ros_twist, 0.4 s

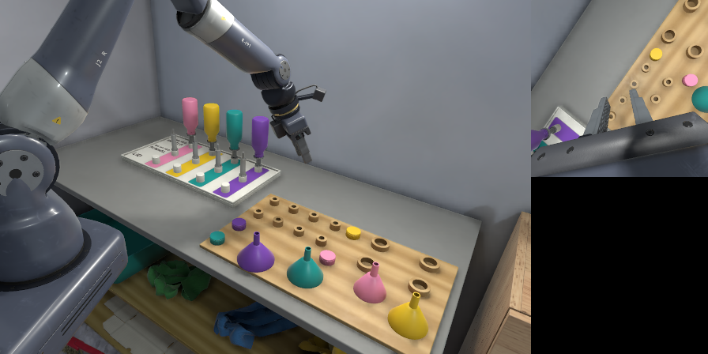R 505 -392 949, 19 -39 -90, -89 -45 0, 34. Base. Camera -334 -432 1326, 87 14 -47, 18 -98 4

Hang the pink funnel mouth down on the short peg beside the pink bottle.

twist: {linear: {x: -0.192, y: -0.136, z: -0.047}, angular: {x: 0.06, y: 0.02, z: -0.36}}
gripper: {position: 0.034}
cmd_vel: {linear: {x: 0.000, y: 0.000}, angular: {z: 0.000}}
